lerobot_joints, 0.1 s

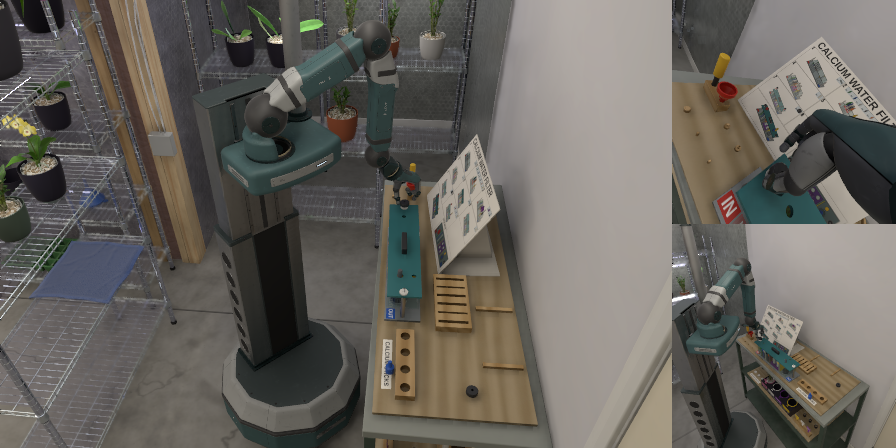R joints -71 56 127 -41 0, 185 420 143, 1 2 -100, 32 95 2, 26, tips 15 16 125, 15 71 125, 7 43 74. Torso joints 880. Base. Camera 1232 -623 1236, -63 45 -63, 60 80 -3
{"j1.pos": -71.5, "j2.pos": 55.6, "j3.pos": 127.2, "j4.pos": -40.9, "j5.pos": -0.1, "grip.pos": 27, "thumb_x.pos": 14.5, "thumb_y.pos": 16.2, "thumb_z.pos": 124.9, "index_x.pos": 14.9, "index_y.pos": 71.3, "index_z.pos": 125.0, "middle_x.pos": 6.7, "middle_y.pos": 43.1, "middle_z.pos": 73.7, "t1.pos": 880.0, "forward.pos": 0.0, "left.pos": 0.0, "turn_left.pos": 0.0}

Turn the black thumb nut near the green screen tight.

{"j1.pos": -71.6, "j2.pos": 55.7, "j3.pos": 124.6, "j4.pos": -38.7, "j5.pos": -0.2, "grip.pos": 13, "thumb_x.pos": 15.5, "thumb_y.pos": 23.1, "thumb_z.pos": 124.7, "index_x.pos": 14.7, "index_y.pos": 71.3, "index_z.pos": 125.0, "middle_x.pos": 6.6, "middle_y.pos": 43.2, "middle_z.pos": 73.8, "t1.pos": 879.9, "forward.pos": 0.1, "left.pos": 0.0, "turn_left.pos": 0.0}
